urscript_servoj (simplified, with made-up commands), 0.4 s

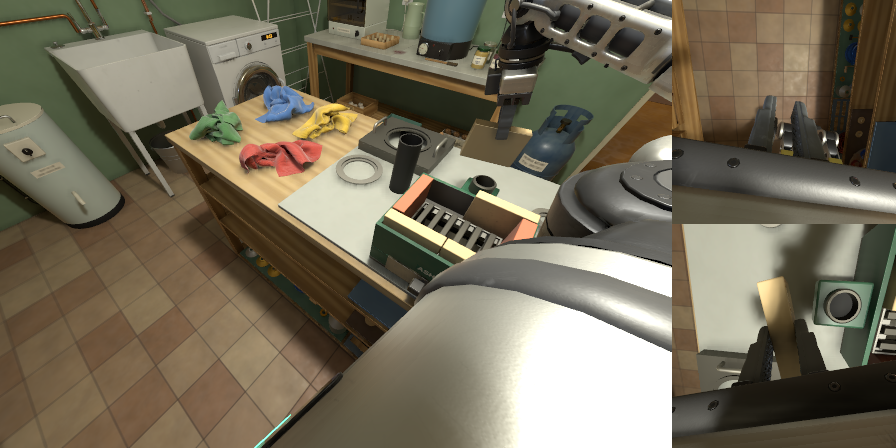R joints 75 100 -67 91 -98 108 -39, 256 -613 216, -20 -16 -97, -47 88 -5, 24. L joints 124 61 -102 120 -80 89 58, 406 239 288, 26 0 -97, 0 -100 0, 18. Torso joints 405. Base. Head -38 50. Camera 101 -48 473, 50 -40 -77, -62 -78 0
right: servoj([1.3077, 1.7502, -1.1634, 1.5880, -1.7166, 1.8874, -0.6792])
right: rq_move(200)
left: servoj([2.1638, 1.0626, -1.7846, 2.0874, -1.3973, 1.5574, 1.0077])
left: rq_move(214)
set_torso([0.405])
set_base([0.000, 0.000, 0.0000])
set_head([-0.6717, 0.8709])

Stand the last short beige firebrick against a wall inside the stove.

right: servoj([1.1673, 1.7356, -0.9530, 1.8257, -1.5233, 2.0202, -0.2113])
right: rq_move(255)
left: servoj([2.1638, 1.0648, -1.7845, 2.0880, -1.3973, 1.5570, 1.0064])
set_base([0.000, 0.000, -0.0001])
